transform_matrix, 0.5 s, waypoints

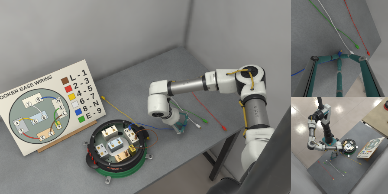R 492 -339 26, -2 -54 -84, -87 -40 28, 7, tips 0 -10 200, 9 5 200, -9 5 200. Base. Camera -43 218 1127, 54 -34 -77, -52 -85 1
matrix: 0.484 -0.875 -0.019 0.492 -0.741 -0.398 -0.541 -0.339 0.466 0.276 -0.841 0.026; gripper: 0.007; thumb: 0.000 -0.010 0.200; index: 0.009 0.005 0.200; middle: -0.009 0.005 0.200
base: 0.000 0.000 0.000

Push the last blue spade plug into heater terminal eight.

matrix: 0.526 -0.851 0.016 0.492 -0.718 -0.454 -0.527 -0.345 0.456 0.266 -0.850 0.012; gripper: 0.008
